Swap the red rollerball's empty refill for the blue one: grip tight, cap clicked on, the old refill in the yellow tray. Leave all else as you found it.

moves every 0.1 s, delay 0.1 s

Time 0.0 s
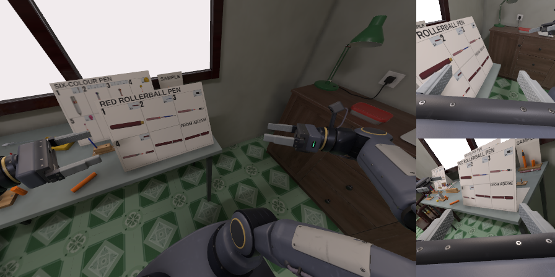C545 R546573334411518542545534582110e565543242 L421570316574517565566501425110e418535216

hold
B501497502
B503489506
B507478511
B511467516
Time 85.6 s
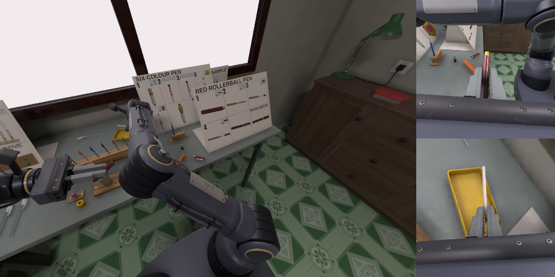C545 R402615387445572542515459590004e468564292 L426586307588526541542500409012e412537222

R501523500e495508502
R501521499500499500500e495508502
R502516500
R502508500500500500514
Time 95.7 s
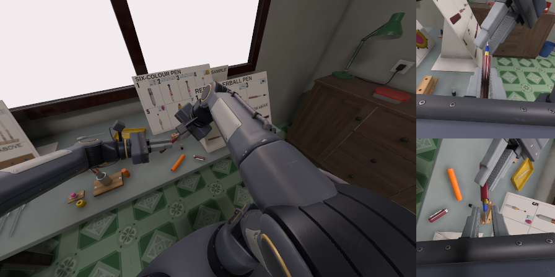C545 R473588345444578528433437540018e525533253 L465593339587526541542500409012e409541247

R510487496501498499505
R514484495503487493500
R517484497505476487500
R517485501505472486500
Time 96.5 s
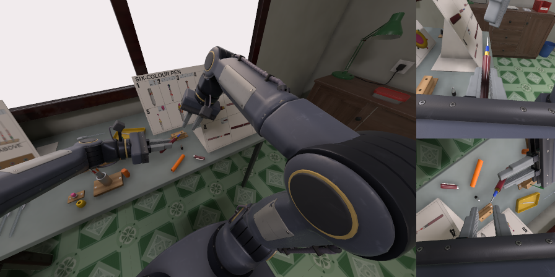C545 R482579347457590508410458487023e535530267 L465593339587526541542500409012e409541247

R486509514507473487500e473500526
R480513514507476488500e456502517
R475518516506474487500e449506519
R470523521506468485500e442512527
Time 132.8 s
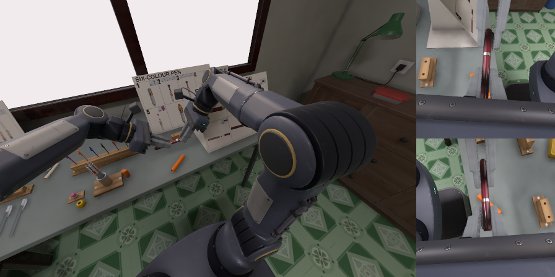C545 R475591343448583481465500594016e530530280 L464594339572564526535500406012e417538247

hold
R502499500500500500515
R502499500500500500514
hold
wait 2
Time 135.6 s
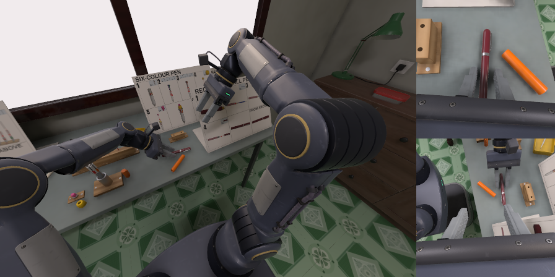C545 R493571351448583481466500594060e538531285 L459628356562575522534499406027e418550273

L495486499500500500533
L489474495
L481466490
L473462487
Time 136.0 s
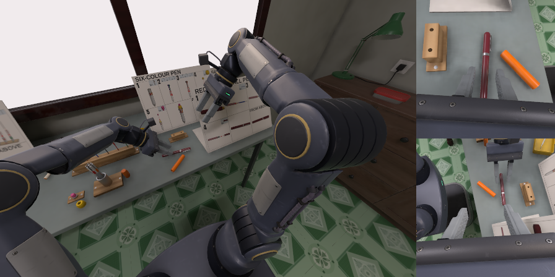C545 R493571351448583481466500594060e538531285 L455621355562575522534499406041e417548270

L469462485
L467463485
L468463484
L473469487
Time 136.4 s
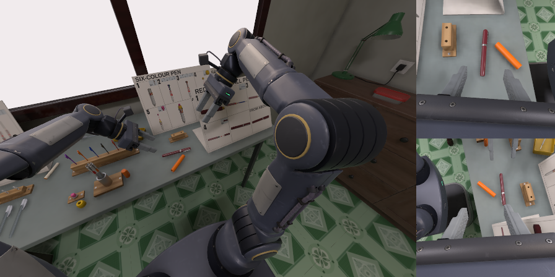C545 R493571351448583481466500594060e538531285 L442605349562575522534499406060e415544261

L478476490
L489487494500500500500
L496495497
hold
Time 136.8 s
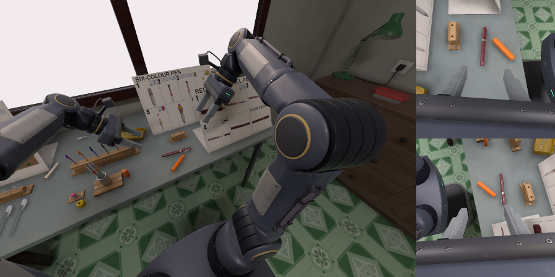C545 R493571351448583481466500594060e538531285 L434596345562575522534499406060e413542256

hold
hold
hold
hold
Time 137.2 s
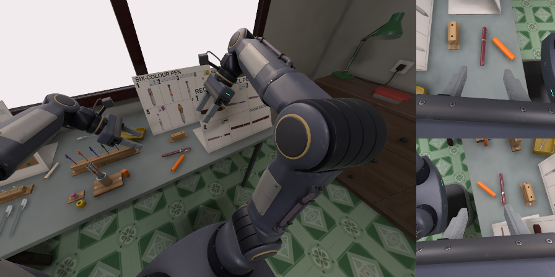C545 R493571351448583481466500594060e538531285 L434596345562575522534499406060e413542256

hold
hold
hold
hold
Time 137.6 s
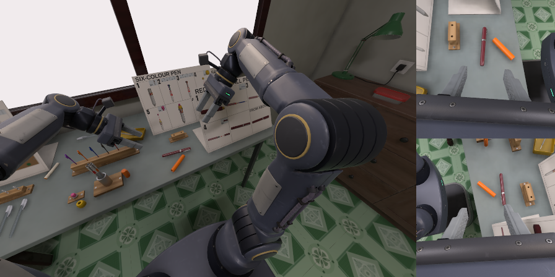C545 R493571351448583481466500594060e538531285 L434596345562575522534499406060e413542256

done
